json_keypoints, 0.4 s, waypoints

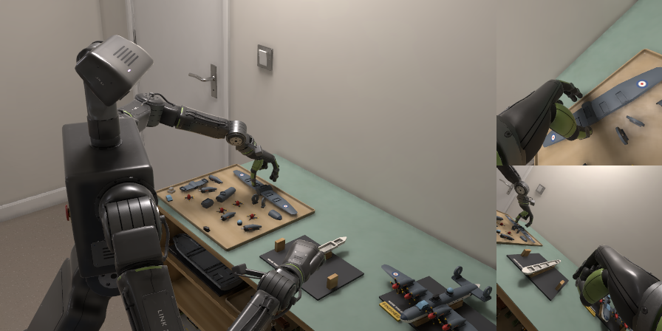R 440 -134 159, 45 47 -76, 55 53 65, 0, tips 21 44 80, 18 47 124, 6 44 74, -10 40 66, -22 38 59. L 556 486 54, -1 1 -100, -96 -27 0, 64, tips 15 -8 124, 24 -86 126, 6 -86 125, -10 -40 66, -21 -39 59. Base. Camera -28 -1123 969, 28 85 -45, 95 -31 1
{"right": {"points": [386.2, -190.2, 250.1, 434.7, -139.6, 152.1, 445.6, -129.0, 165.1], "thumb": [20.8, 44.1, 80.4], "index": [17.7, 46.6, 124.1], "middle": [5.9, 43.8, 74.3], "ring": [-9.7, 40.0, 66.4], "little": [-22.4, 38.4, 59.3]}, "left": {"points": [556.5, 484.3, 173.6, 515.4, 474.4, 53.7, 595.8, 496.9, 53.4], "thumb": [14.8, -7.6, 124.4], "index": [24.2, -86.0, 125.7], "middle": [6.3, -86.2, 125.0], "ring": [-10.1, -40.3, 66.0], "little": [-21.1, -38.8, 59.5]}, "base": [0.0, 0.0, 0.000]}

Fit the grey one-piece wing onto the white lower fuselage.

{"right": {"points": [386.4, -190.4, 250.0, 434.9, -139.8, 152.1, 445.8, -129.2, 165.1], "thumb": [20.7, 44.3, 80.5], "index": [17.5, 47.7, 125.0], "middle": [6.1, 43.9, 75.1], "ring": [-9.7, 40.0, 66.3], "little": [-22.4, 38.4, 59.2]}, "left": {"points": [556.1, 482.2, 147.8, 515.9, 470.9, 27.7, 596.5, 494.1, 27.8], "thumb": [14.8, -7.7, 124.4], "middle": [6.1, -86.4, 125.3], "ring": [-10.2, -40.3, 65.5], "little": [-20.7, -38.8, 59.5]}, "base": [0.0, -0.1, 0.000]}
